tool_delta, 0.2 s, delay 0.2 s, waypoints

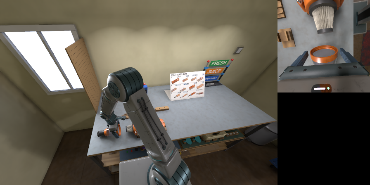R -165 695 370, 16 99 2, 13 0 -99, 110. Base. Head -10 40. Camera 1528, 0 64 76, 100 0 0

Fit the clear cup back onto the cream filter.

R497500521500500500501 B500500500 E500500
